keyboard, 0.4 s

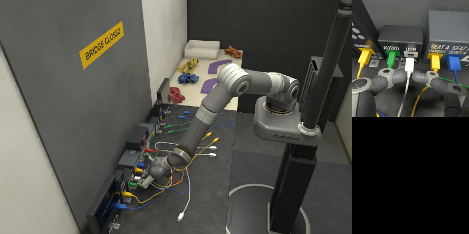R -204 1002 899, -74 66 10, 18 5 98, 8, tips 0 -19 160, 30 126 155, 0 13 160, -30 126 156. Camera 1047, -2 58 82, 100 3 0

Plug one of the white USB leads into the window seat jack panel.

> a5 r1 w1 k1 x8
